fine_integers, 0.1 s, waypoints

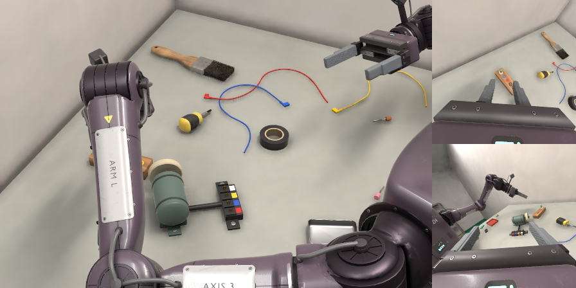R 399 -211 1029, 23 97 -7, 90 -24 -35, 110. L 652 162 970, 61 -26 -75, -33 -94 6, 38. Base. Camera -164 739 1785, 52 -54 -66, -72 -69 0
39896,-21102,102890,-15543,-8263,-10861,11000,65164,16195,97033,27502,-4332,10310,3845,0,0,0

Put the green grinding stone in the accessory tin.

39904,-21050,102933,-15539,-8277,-10868,11000,68659,14008,93033,29827,-2499,7681,3248,47,10,-4
